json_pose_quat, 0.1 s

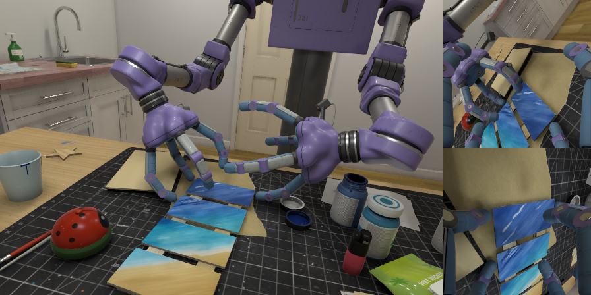R 645 -255 827, 4 55 -84, 75 54 38, 118, tips 0 -69 178, 69 0 179, 0 69 179, -68 0 179. L 605 -135 894, -28 -91 -32, -95 30 -3, 191, tips 0 106 179, 105 0 179, 0 -105 179, -104 0 179. Camera 1162 -97 1124, -91 -19 -37, -23 97 7
{"right": {"position": [0.645, -0.255, 0.827], "rotation": [0.103, -0.400, -0.870, -0.268], "gripper": 0.118, "thumb": [0.000, -0.069, 0.178], "index": [0.069, 0.000, 0.179], "middle": [0.000, 0.069, 0.179], "ring": [-0.068, 0.000, 0.179]}, "left": {"position": [0.605, -0.135, 0.894], "rotation": [0.462, 0.474, -0.661, 0.353], "gripper": 0.191, "thumb": [0.000, 0.106, 0.179], "index": [0.105, 0.000, 0.179], "middle": [0.000, -0.105, 0.179], "ring": [-0.104, 0.000, 0.179]}}

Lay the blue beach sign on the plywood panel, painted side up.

{"right": {"position": [0.646, -0.255, 0.825], "rotation": [0.101, -0.398, -0.870, -0.272], "thumb": [0.000, -0.069, 0.179], "ring": [-0.069, 0.000, 0.179]}, "left": {"position": [0.605, -0.135, 0.893], "gripper": 0.192, "thumb": [0.000, 0.106, 0.178], "index": [0.106, 0.000, 0.179], "middle": [0.000, -0.106, 0.179], "ring": [-0.106, 0.000, 0.179]}}
